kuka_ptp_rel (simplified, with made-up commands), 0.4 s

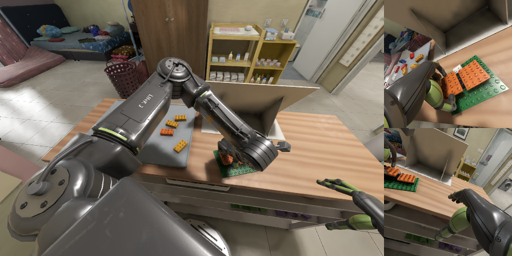R joints -13 57 12 132 -110 53 -166, 392 -243 71, 15 39 -91, 91 31 28, 96, tips 15 -12 123, 21 106 124, 4 106 125, -13 107 122, -28 104 102. L joints 99 14 -109 118 69 -103 147, 398 64 50, 1 0 -100, -72 -69 -1, 35, tips 16 -13 111, 15 -82 113, 6 -45 63, -10 -42 56, -22 -41 51. Torso joints 340. Base. Head 33 47. Camera 88 41 509, 57 38 -73, 55 -84 0

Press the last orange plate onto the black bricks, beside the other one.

R: PTP_REL {A1 -0.10, A2 -0.01, A3 0.10, A4 -0.06, A5 0.11, A6 -0.04, A7 -0.13}
L: PTP_REL {A1 -0.33, A2 -0.22, A3 -0.22, A4 -0.23, A5 -0.31, A6 0.10, A7 0.13}
L: GRIP(20.4)
